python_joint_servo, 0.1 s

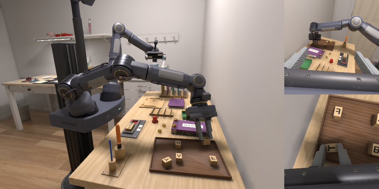R joints -4 72 14 38 113 -73 89, 725 -212 826, 25 -45 -86, -87 -49 0, 27. L joints 37 1 3 111 61 88 60, 387 228 1102, 37 -92 -16, -93 -38 4, 110. Torso joints 437. Base. Camera 719 -820 1172, -37 88 -28, 93 38 -4
right.servo_j([-0.076, 1.263, 0.251, 0.667, 1.979, -1.278, 1.552])
right.gripper.move(0.027)
left.servo_j([0.639, 0.013, 0.045, 1.944, 1.062, 1.533, 1.048])
left.gripper.move(0.110)
torso.move(0.437)
base.move(0.000, 0.000, 0.000)

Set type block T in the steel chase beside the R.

right.servo_j([-0.089, 1.171, 0.256, 0.778, 1.984, -1.308, 1.605])
right.gripper.move(0.023)
